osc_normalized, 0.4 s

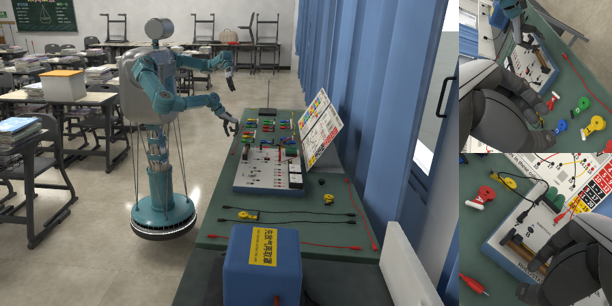R 527 -255 130, 0 0 -100, 100 -4 0, 8, tips 15 31 124, 15 63 124, 7 44 73. L 489 144 303, 34 3 -94, -8 100 0, 18, tips 15 -30 124, 24 -64 125, 7 -63 125. Base. Camera 743 -1997 759, -12 91 -39, 99 13 0

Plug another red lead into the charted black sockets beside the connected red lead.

[0.008, -0.029, -0.476, 0.000, 0.008, -0.016, 1.00, 0.003, 0.030, -0.004, 0.006, -0.020, -0.003, 0.001, 0.000, -0.006, 0.000, 0.000, 0.000, 0.000, 0.000, 0.000, 0.62, 0.000, 0.000, 0.000, 0.000, 0.000, 0.000, 0.000, 0.000, 0.000, 0.000, 0.000, 0.000]
